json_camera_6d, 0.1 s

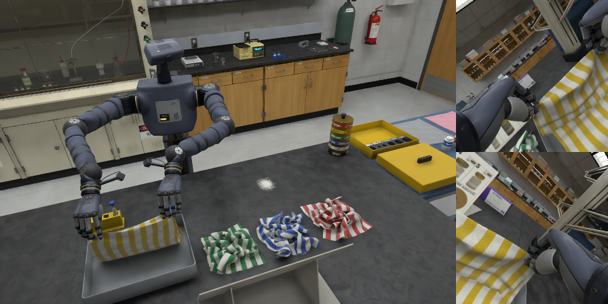R -428 274 967, 15 98 10, 17 7 -98, 0, tips 17 38 125, 23 51 126, 3 52 125, -13 47 122, -28 49 109. L -213 214 1013, 3 100 9, 6 -9 99, 0, tips 16 -40 125, 22 -53 126, 4 -51 125, -13 -47 122, -28 -49 110. Base. Camera 899, -5 -85 -52
{"right": {"position": [-0.428, 0.274, 0.967], "rotation": [0.975, -0.159, 0.152, 0.165, 0.072, -0.984], "gripper": 0.000, "thumb": [0.017, 0.038, 0.125], "index": [0.023, 0.051, 0.126], "middle": [0.003, 0.052, 0.125], "ring": [-0.013, 0.047, 0.122], "little": [-0.028, 0.049, 0.109]}, "left": {"position": [-0.213, 0.214, 1.013], "rotation": [-0.998, 0.025, 0.064, 0.061, -0.089, 0.994], "gripper": 0.000, "thumb": [0.016, -0.040, 0.125], "index": [0.022, -0.053, 0.126], "middle": [0.004, -0.051, 0.125], "ring": [-0.013, -0.047, 0.122], "little": [-0.028, -0.049, 0.110]}, "base": [0.000, 0.000, 0.000]}

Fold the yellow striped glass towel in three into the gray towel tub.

{"right": {"position": [-0.422, 0.296, 0.965], "rotation": [0.975, -0.160, 0.152, 0.157, 0.020, -0.987], "gripper": 0.000, "thumb": [0.018, 0.062, 0.114], "index": [0.020, 0.039, 0.120], "middle": [0.004, 0.046, 0.122], "ring": [-0.013, 0.048, 0.122], "little": [-0.028, 0.049, 0.109]}, "left": {"position": [-0.207, 0.237, 1.011], "rotation": [-0.997, 0.030, 0.066, 0.065, -0.038, 0.997], "gripper": 0.000, "thumb": [0.017, -0.063, 0.115], "index": [0.020, -0.039, 0.121], "middle": [0.005, -0.046, 0.123], "ring": [-0.013, -0.046, 0.121], "little": [-0.027, -0.049, 0.110]}, "base": [0.000, 0.000, -0.001]}
